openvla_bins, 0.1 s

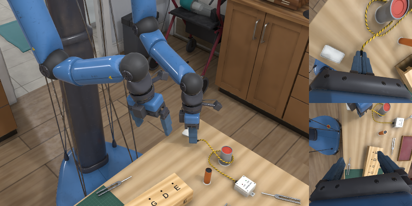R -3 68 997, 22 71 67, 84 21 -50, 94. L 141 131 1207, 8 87 49, -17 49 -85, 5. Base. Camera 915, 0 -77 -64

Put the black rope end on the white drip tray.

128 128 128 128 128 128 255 123 118 140 133 139 141 1 128 128 128
